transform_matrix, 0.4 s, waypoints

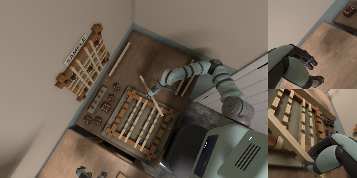R 431 -191 78, 0 -1 -100, 53 85 -1, 11, tips 13 28 105, 17 52 105, 4 51 106. L 546 358 110, 0 0 -100, -100 0 0, 25, tips 12 -20 104, 18 -58 105, 4 -58 105. Base. Camera 410 89 1091, 13 -25 -96, -88 -48 0
right matrix: -0.847 0.532 0.002 0.431 0.532 0.847 -0.013 -0.191 -0.009 -0.010 -1.000 0.078; gripper: 0.011; thumb: 0.013 0.028 0.105; index: 0.017 0.052 0.105; middle: 0.004 0.051 0.106
left matrix: 0.000 -1.000 -0.003 0.546 -1.000 0.000 0.000 0.358 0.000 0.003 -1.000 0.110; gripper: 0.025; thumb: 0.012 -0.020 0.104; index: 0.018 -0.058 0.105; middle: 0.004 -0.058 0.105
base: 0.000 0.000 0.000

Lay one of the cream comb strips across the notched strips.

right matrix: -0.984 0.179 0.001 0.415 0.179 0.984 -0.011 -0.118 -0.003 -0.010 -1.000 0.075; gripper: 0.000; thumb: 0.012 0.031 0.104; index: 0.017 0.051 0.104; middle: 0.004 0.049 0.105
left matrix: 0.000 -1.000 -0.002 0.546 -1.000 0.000 0.001 0.358 -0.001 0.002 -1.000 0.110; index: 0.017 -0.058 0.105
